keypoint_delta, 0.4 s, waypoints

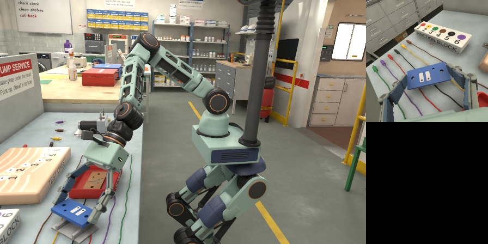R -247 408 530, -35 68 -64, -88 -1 48, 111. Base. Camera 455, 1 31 95, 100 -5 0

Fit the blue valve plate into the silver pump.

R483458626463499502494500528 B500500500
